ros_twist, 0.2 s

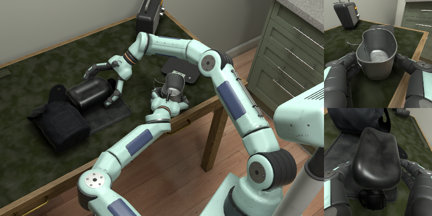R 829 -276 51, 35 70 -62, 94 -25 24, 119, tips 0 -74 177, 15 69 178, -15 67 178. L 565 -437 51, 33 -84 -43, -93 -36 -1, 74, tips 0 51 176, 15 -44 178, -15 -46 178. Camera 21 536 1265, 33 -56 -76, -82 -57 6

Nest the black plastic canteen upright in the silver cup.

right_twist: {linear: {x: 0.000, y: 0.000, z: 0.000}, angular: {x: 0.00, y: 0.00, z: 0.00}}
right_gripper: {position: 0.104}
right_thumb: {thumb_x: 0.000, thumb_y: 0.096, thumb_z: 0.009}
right_index: {index_x: 0.000, index_y: -0.003, index_z: 0.003}
right_middle: {middle_x: 0.000, middle_y: -0.004, middle_z: 0.003}
left_twist: {linear: {x: 0.000, y: 0.000, z: 0.000}, angular: {x: 0.00, y: 0.00, z: 0.00}}
left_gripper: {position: 0.060}
left_thumb: {thumb_x: 0.000, thumb_y: 0.000, thumb_z: 0.000}
left_index: {index_x: 0.000, index_y: 0.000, index_z: 0.000}
left_middle: {middle_x: 0.000, middle_y: 0.000, middle_z: 0.000}
